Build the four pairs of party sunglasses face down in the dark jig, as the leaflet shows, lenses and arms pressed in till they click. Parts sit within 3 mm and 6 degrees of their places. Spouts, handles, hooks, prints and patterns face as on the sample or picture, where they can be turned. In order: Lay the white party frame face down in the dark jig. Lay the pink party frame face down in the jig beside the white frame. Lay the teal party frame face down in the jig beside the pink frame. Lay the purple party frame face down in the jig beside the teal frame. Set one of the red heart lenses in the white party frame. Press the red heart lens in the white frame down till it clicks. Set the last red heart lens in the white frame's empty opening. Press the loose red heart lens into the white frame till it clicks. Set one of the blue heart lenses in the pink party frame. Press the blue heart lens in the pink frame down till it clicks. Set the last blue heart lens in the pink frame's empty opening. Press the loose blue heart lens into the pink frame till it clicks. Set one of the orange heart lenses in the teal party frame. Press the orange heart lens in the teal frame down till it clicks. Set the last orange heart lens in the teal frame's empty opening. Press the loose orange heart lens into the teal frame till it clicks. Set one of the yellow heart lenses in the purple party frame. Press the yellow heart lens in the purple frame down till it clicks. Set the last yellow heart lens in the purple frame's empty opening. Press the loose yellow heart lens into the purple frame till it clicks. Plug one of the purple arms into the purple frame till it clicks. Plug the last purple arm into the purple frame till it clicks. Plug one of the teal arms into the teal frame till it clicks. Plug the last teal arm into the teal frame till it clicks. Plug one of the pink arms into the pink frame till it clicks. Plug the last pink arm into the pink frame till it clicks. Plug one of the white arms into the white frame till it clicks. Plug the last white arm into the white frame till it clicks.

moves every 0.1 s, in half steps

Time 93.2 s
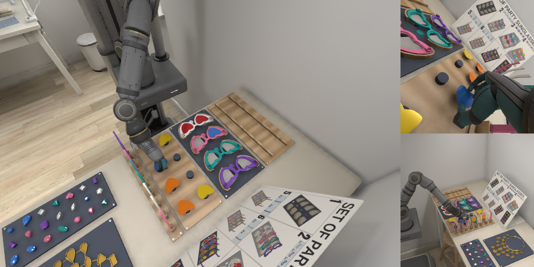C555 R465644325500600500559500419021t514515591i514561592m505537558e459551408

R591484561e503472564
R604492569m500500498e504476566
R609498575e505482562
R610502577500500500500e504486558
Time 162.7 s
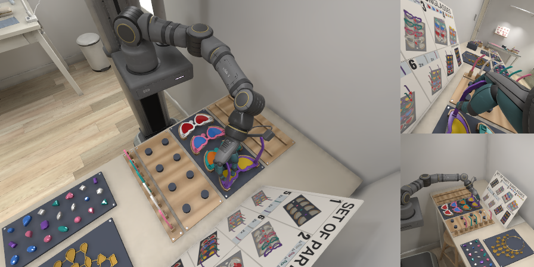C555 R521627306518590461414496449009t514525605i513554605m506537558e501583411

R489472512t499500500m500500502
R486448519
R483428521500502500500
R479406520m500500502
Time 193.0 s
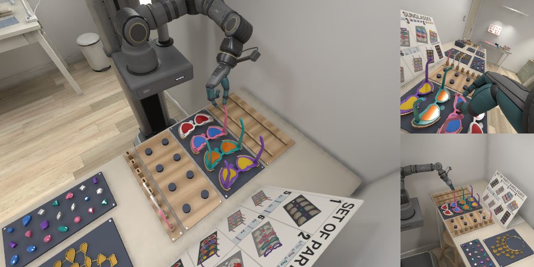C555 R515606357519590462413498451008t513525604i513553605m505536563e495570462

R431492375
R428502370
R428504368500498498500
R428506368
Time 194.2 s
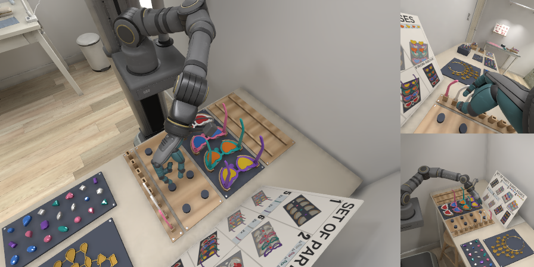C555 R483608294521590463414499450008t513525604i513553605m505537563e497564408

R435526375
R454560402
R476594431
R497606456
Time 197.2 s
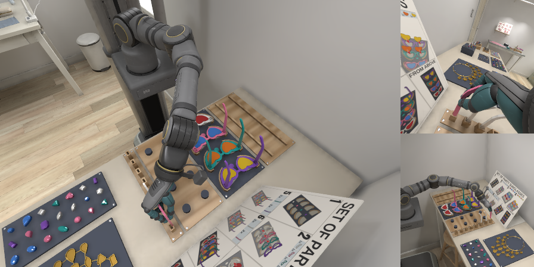C555 R481617277522590462414500449000t513531604i514544606m505537557e486574387

R556458582502500500500
R548482609
R534498626
R524504634e556478629
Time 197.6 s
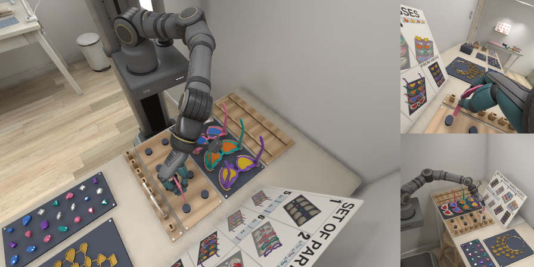C555 R488614293522590463414500449000t512531604i514544606m505537556e495568402

R518508637e545484632
R515508638
R515508638
R515508638502502500500
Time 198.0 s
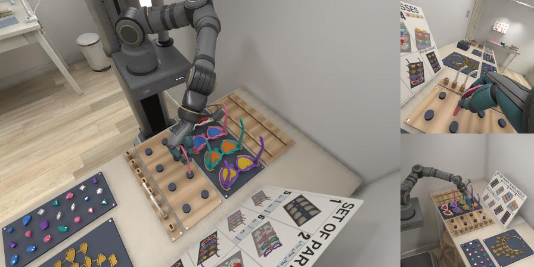C555 R491615315522590463414500449000t512531604i514544606m505537556e501565423

R515512638
R514516634
R512520617
R508526594
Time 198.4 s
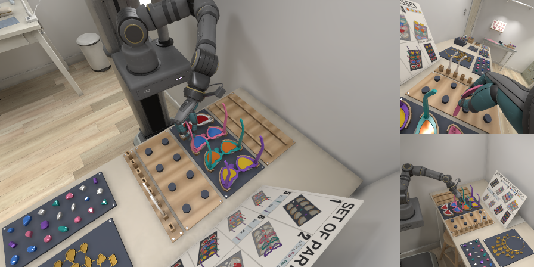C555 R493617336522590463413500450000t512531604i514544606m505537556e501565444

R505530562
R503530535
R501522516
hold
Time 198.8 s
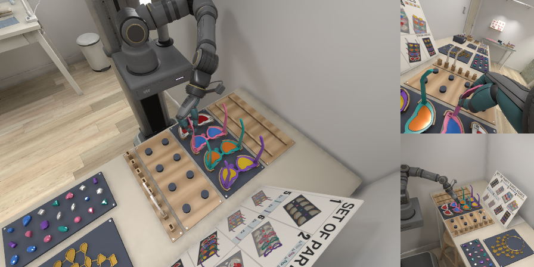C555 R494622342522590463413500450000t512531604i514544606m505537556e499566452

hold
hold
hold
R503502486500504500500
R507506477500508500500t502506498m500501499
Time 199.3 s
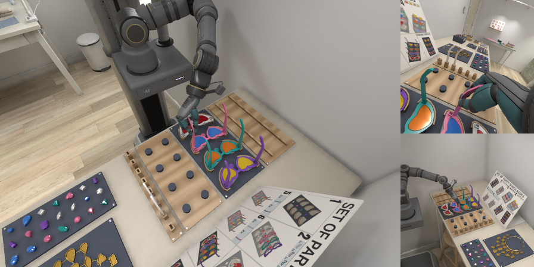C555 R494622342521590463413500451000t512531604i514544606m505537556e499567452

R507508477500508502500
R503510484e508524490
R501512494500502500500e505520497
R500516498e503512497
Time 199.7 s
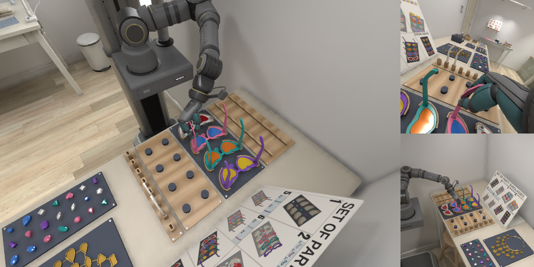C555 R495624340519590462411500454000t513531604i514544606m505538555e501570449

R500514498
R498512498
hold
R498510498
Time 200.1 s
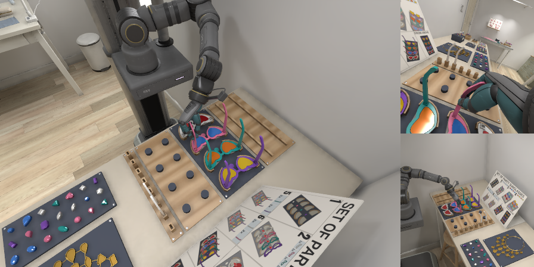C555 R495625340520590462411500454000t514531604i514544606m505538555e501571449

hold
Rt499506499
hold
hold
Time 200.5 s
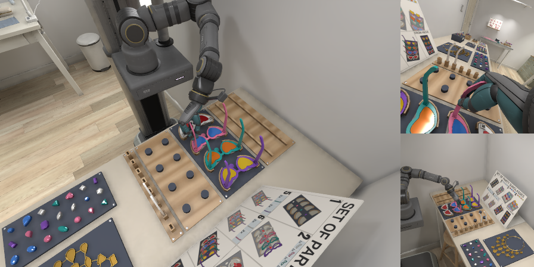C555 R495626340520590462411500454000t513531605i514544606m505538555e501571449

hold
hold
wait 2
R498496502
R497490505
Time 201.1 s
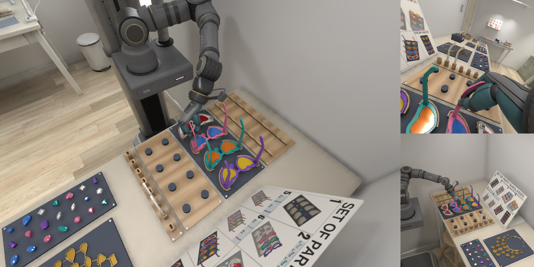C555 R495625340520590462411500454000t513531605i514544606m505538555e501571449

R493490513
R490492516
R491494514
hold
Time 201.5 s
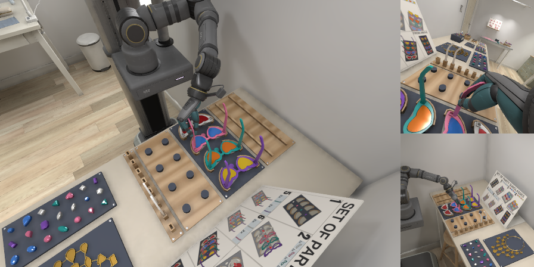C555 R494624342520590462411500454000t513531605i514544606m505538555e500570451

hold
hold
hold
R504500489497496503500
R508500481495494505500
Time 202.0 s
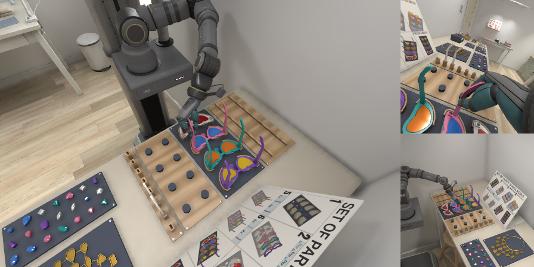C555 R494624342519590462412499453000t513531605i514544606m505538555e500570451

R508504481495494505500
R503508486
R501512494498498500500
R500514498
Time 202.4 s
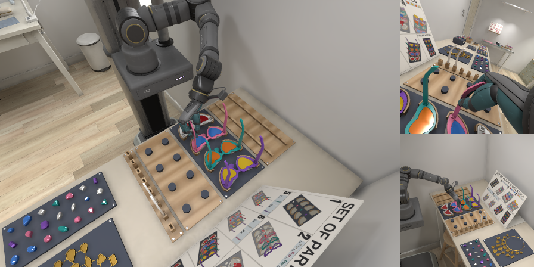C555 R495625340519590460413497451000t513531605i514544606m505538555e500571450

hold
hold
R498502498
hold
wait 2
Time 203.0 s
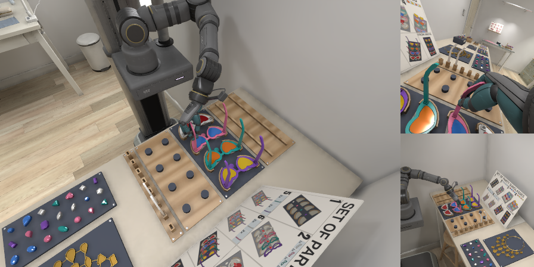C555 R495626340519590460413497451000t513531605i514544606m505538555e501572450

R498502498
R498504498t499507497i501494498
R498506498
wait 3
R498506500500496500500t501512496i502489496
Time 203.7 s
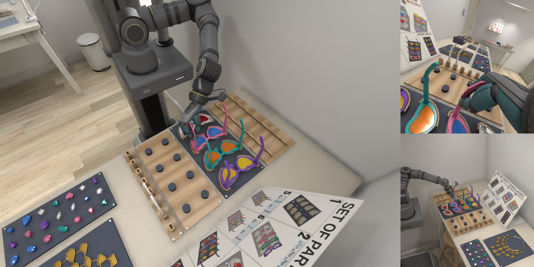C555 R495627340519590460413497451000t513532604i514544606m505538555e501572450

R498508500500494500500t502519492i504481491
R498514500500492500500t502522490i504478489m500500499
R498518498502492500500t502522490
R498522498502494500500m500500498
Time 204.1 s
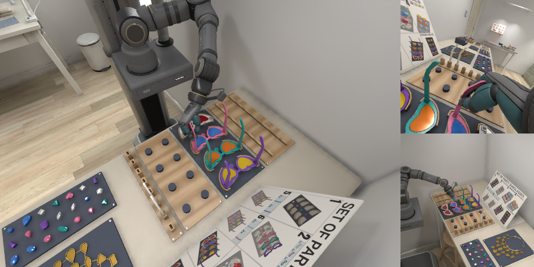C555 R495627340521589460415497448000t513533604i514543605m505538554e500571451

R498526498502494500500
R498524498
Rt502521491i504477488
hold
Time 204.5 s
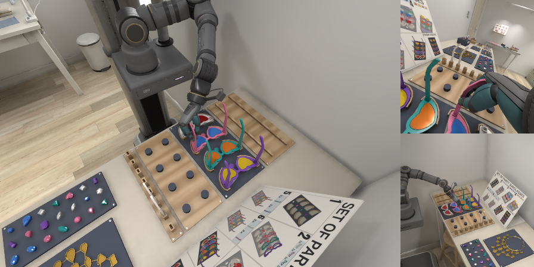C555 R495628340522589461416497445000t515533604i514543605m505538553e500570451

hold
R500512498502506500500
R500504498502510502500t501516494i503483492
Rt500506498i501494498
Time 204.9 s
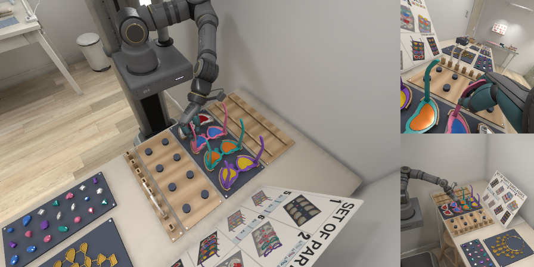C555 R495628340521589460415496448000t514532604i514543605m505538553e500571451

Rt500499500i500501500
R498506498i500501500
R498506498502502500500t501498500i500502500
Rt500498500i500502500
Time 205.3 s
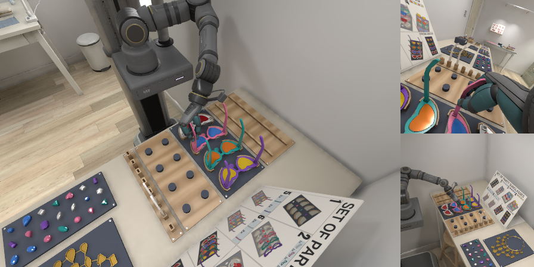C555 R495628340520590460414496449000t515530604i514546606m505538553e500572451

Rt500495500i499507500m500500501
Rt499492500i499508500m500500503
Rt499495500m500499504
Rt498499500m500499506
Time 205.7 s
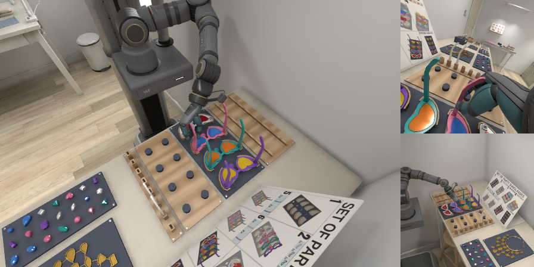C555 R495628340519590461414496449009t514524604i513553606m505537556e501572450

R498498500t499501500i499501500
R495486505500502500500m500501503
R489472512500504498500m500500502
R484450517m500500502
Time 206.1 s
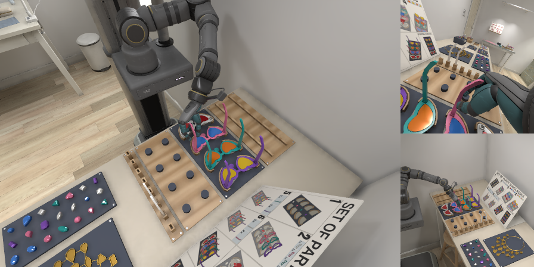C555 R494626341519590460413497450008t513525604i513554606m505537560e500571451

R482430519e486474526
R483408515m500500502
R481394504
R464412468502500500500
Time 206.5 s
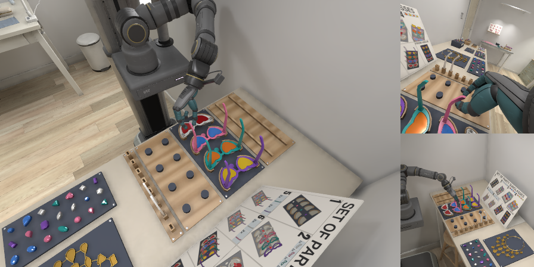C555 R491612343520590460413497451008t513525604i513554606m505537562e498566455

R448442429502498498500
R432474397
R427492384
R424500379
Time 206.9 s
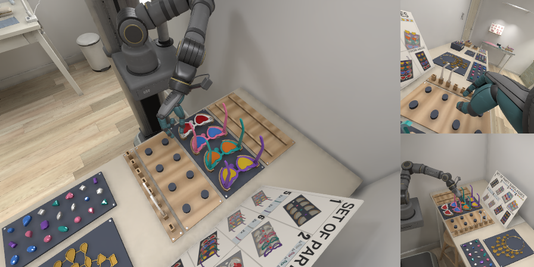C555 R482607328520590462413498450008t513525604i513553606m505537562e499558442

R424504377500500498500
R424506377e484480368
R424508377500498498500e474488365
R426518380500498498500e467500370
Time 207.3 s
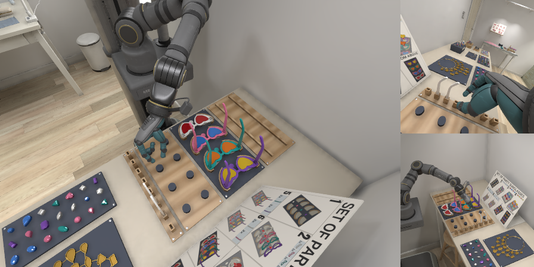C555 R470608309521590463414499450008t513525604i513553606m505537562e497554421

R432534387e463512377
R455566413e474530404
R480594442e487546430
R502602464e498554454
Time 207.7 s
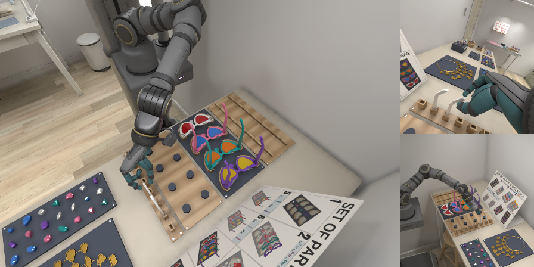C555 R464618296522590463414500449008t513525604i513553606m505537562e493558404

R512590474e501552467
R512566480e501542478
R509546486
R506526491
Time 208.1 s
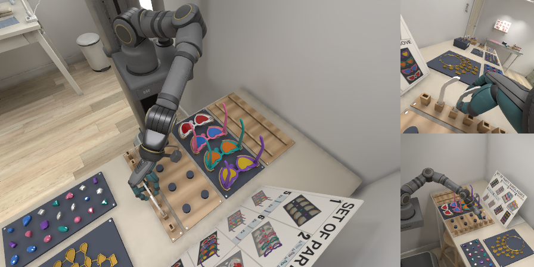C555 R466628293522590463414500449008t513525604i513553606m505537562e493565399

hold
hold
hold
hold
Rt500504500i501494500
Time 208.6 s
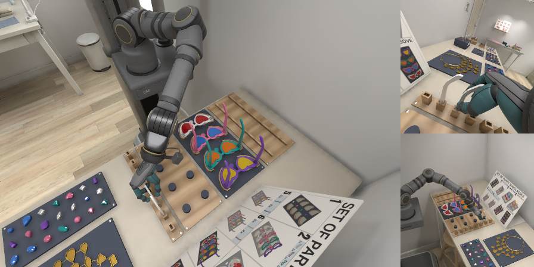C555 R466629292522590463414500449008t513525604i513553606m505537562e493566399

hold
Rt500504500i501493499
Rt500504500i501493499
Rt500504500
